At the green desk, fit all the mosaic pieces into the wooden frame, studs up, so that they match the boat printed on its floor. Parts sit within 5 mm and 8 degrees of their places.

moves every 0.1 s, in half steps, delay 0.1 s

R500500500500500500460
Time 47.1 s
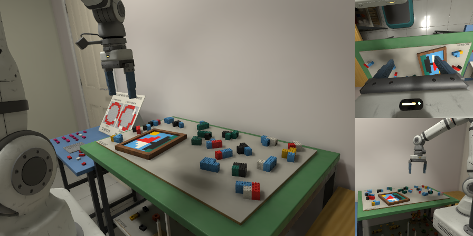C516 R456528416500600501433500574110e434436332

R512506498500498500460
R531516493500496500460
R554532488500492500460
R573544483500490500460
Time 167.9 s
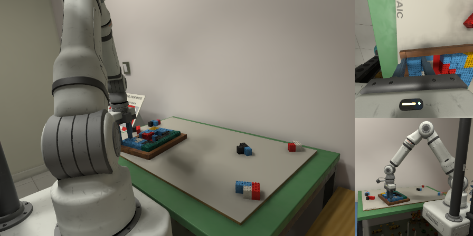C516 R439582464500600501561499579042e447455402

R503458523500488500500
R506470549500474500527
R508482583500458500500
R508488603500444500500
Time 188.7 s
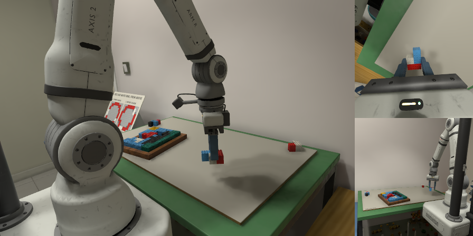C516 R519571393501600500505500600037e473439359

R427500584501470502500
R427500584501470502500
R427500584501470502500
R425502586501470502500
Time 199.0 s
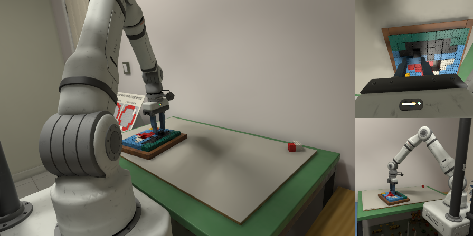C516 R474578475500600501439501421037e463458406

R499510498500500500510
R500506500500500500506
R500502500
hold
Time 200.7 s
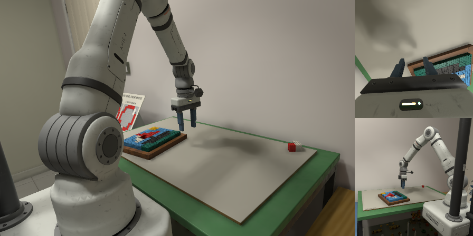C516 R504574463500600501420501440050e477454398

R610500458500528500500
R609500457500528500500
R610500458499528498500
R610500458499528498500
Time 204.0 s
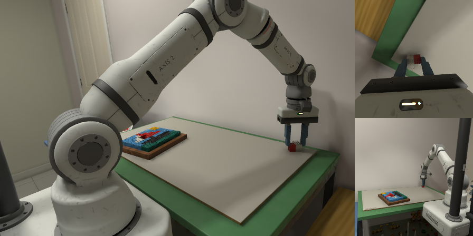C516 R593584429500600500401500514037e525478387

R500486500
R500464500500500500490
R485446504502506499500
R462440510499518498500
R431450519499530498500
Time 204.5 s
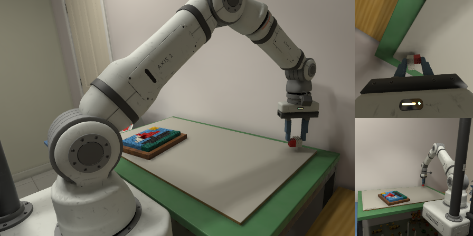C516 R593578429500600501401500515037e523475386

R403464529498542501500
R384480534500550503500
R377490535500554500500
R375496536500554500500
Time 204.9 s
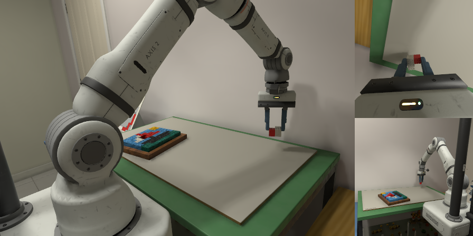C516 R575570434501600500409500541037e510464386

R375498536500554500500
R375500536500556503500
R375500536500556503500
R375498536501556502500
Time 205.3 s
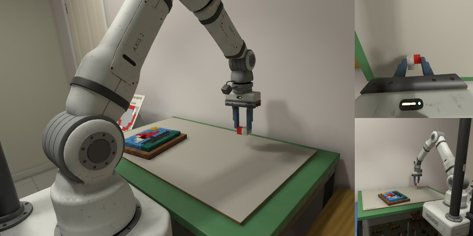C516 R549570442501600500431501573037e497456388

R373498537500556500500
R373500537500556500500
R375500536501554502500
R375500536501554502500
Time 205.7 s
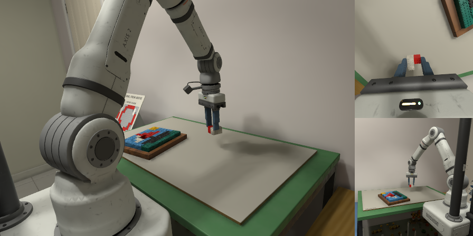C516 R523570450501600500465500594037e484452390

R375498536501556502500
R375498539500556500500
R376500537500556500500
R376500537501556502500
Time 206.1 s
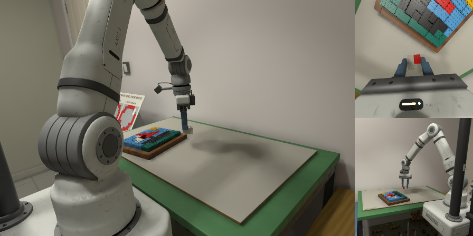C516 R498570457501600500503500600037e473450392

R376500537501556502500
R378502536501554502500
R387508534501550502500
R406514529501542502500
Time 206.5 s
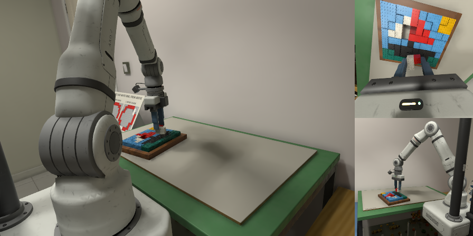C516 R472570465501600500540499592037e462450395

R432520521500532500500
R460518511500520500500
R484508505
hold
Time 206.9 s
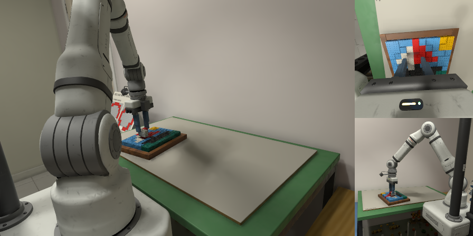C516 R457573469501600500561499580037e456453400

hold
hold
R500502500
R499508498
R499512498
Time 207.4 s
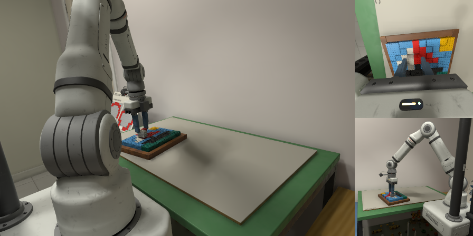C516 R457574469500600501561499579037e456453400

R500512500
R502510499
R502510499
R500512500
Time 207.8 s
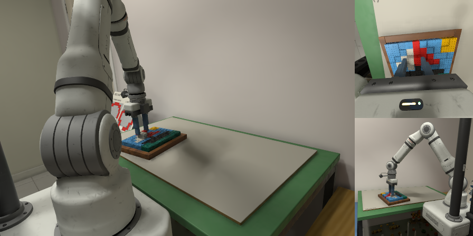C516 R457576469500600501561499579037e456454401

R500512503
R500512500
R500512500
R500510500500500500510
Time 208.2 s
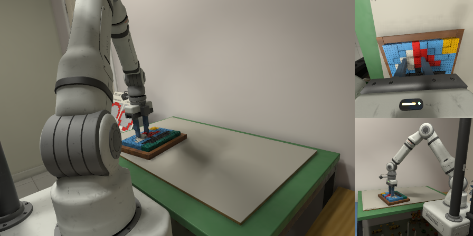C516 R457579469500600501561499579037e456455403

R500506500500500500505
hold
hold
hold
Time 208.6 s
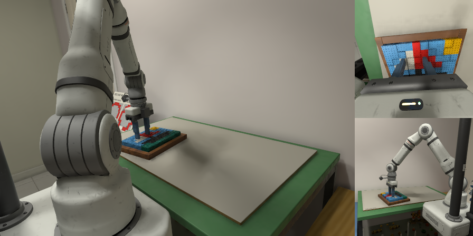C516 R457580469500600501561499579042e456455404

hold
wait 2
R500480500
R500460500
R500448490
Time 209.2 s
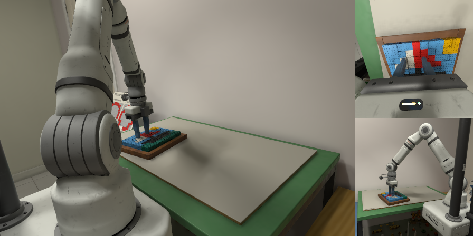C516 R457578470500600501561499579042e456455403

R498446476500500500518
R500432462
R500414452
R500408449
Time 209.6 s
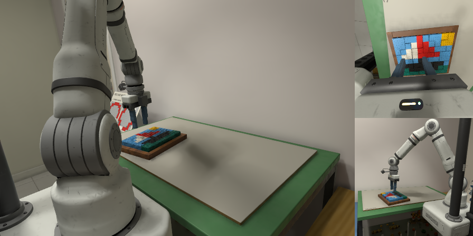C516 R457567465500600501561499579046e455449393

R498416453
R500436464
R500456474
R500478487
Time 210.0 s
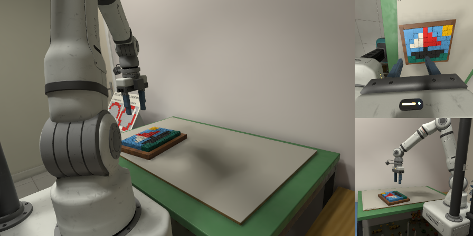C516 R456549455500600501561499579060e455441377

hold
hold
R500500500
hold
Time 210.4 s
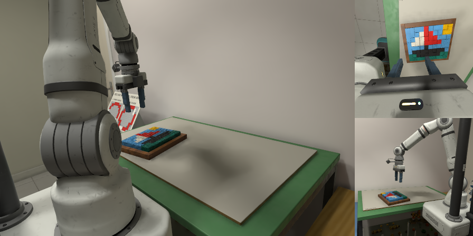C516 R456548454500600501561499579060e455441374

hold
hold
hold
hold
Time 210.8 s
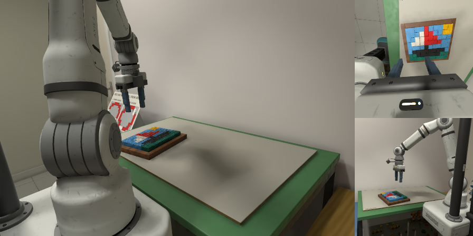C516 R456548454500600501561499579060e455441374

hold
hold
hold
hold
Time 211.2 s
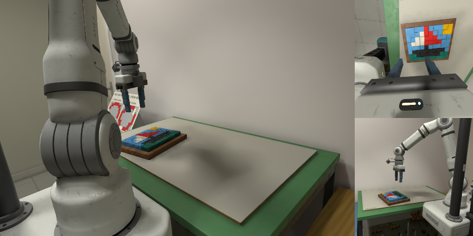C516 R456548454500600501561499579060e455441374

done
